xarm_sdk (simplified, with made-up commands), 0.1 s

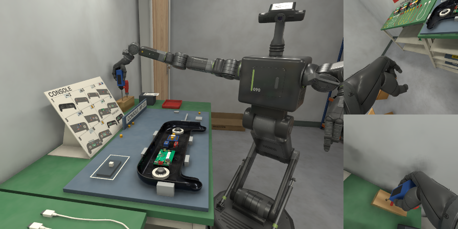R 376 -832 221, 2 1 -100, 49 -87 0, 36, tips 15 20 124, 19 71 125, 4 72 125, -12 72 119, -28 68 109. L 422 311 168, 0 0 -100, -100 0 0, 24, tips 15 -20 125, 15 -74 126, 6 -44 74, -10 -40 66, -21 -39 59. Base. Camera 1112 344 428, -69 -65 -32, -69 72 1
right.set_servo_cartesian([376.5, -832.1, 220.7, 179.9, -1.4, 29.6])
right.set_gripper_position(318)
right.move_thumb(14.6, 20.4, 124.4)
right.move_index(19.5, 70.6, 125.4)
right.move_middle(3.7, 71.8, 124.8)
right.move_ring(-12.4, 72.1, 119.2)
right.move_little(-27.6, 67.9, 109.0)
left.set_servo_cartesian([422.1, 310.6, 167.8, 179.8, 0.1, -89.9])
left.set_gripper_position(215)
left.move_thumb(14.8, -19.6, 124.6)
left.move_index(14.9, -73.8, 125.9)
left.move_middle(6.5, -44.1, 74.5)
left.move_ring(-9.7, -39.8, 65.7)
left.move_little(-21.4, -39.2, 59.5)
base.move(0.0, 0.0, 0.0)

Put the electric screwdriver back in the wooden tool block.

right.set_servo_cartesian([371.3, -829.8, 189.8, 180.4, -1.1, 29.2])
right.set_gripper_position(185)
right.move_thumb(19.5, 62.4, 107.4)
right.move_index(20.5, 47.6, 117.4)
right.move_middle(4.7, 60.8, 120.8)
right.move_ring(-12.4, 70.1, 120.2)
right.move_little(-27.5, 67.8, 109.0)
left.set_servo_cartesian([421.2, 313.2, 167.1, 179.8, 0.0, -89.9])
left.set_gripper_position(217)
left.move_thumb(14.9, -19.1, 124.6)
left.move_index(14.8, -73.9, 125.9)
left.move_middle(6.4, -44.0, 74.5)
left.move_ring(-9.8, -40.0, 65.1)
left.move_little(-21.3, -39.2, 58.7)
base.move(-0.1, 0.4, 0.0)
